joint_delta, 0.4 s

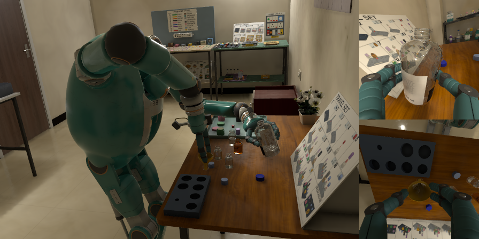R joints 108 68 -113 130 75 -55 -15, 378 -193 124, 14 3 -99, -21 98 0, 41, tips 0 -30 145, 12 27 146, -12 29 147. L joints 30 22 -18 83 93 -39 2, 561 35 88, 51 -84 -19, -84 -44 -32, 58, tips 0 39 145, 12 -37 147, -12 -37 147. Torso joints 472. Base. Camera 627 -1092 587, -32 88 -34, 95 31 -8

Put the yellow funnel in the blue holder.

R458652435544429515519485t500509498i500495499m500492498 L531495504408554448608486t500471493i500522496m500524495 T501 B500500500
